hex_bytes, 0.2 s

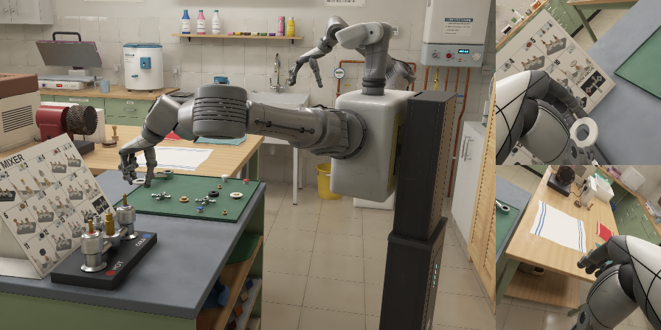R 231 227 1919, 0 100 0, -86 0 52, 104, tips 9 -10 133, 25 112 135, 7 113 135, -11 113 131. L -296 428 1286, 0 100 1, 90 0 -44, 36, tips 14 -23 134, 26 -75 135, 7 -75 135, -11 -46 61. Base. Camera 1464, 0 28 96, 100 -2 0

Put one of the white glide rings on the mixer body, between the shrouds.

8008008008008008000008008008008008008008008008008008008005B884F7817E4802707CD6800800800800800800800800800800800800800800800
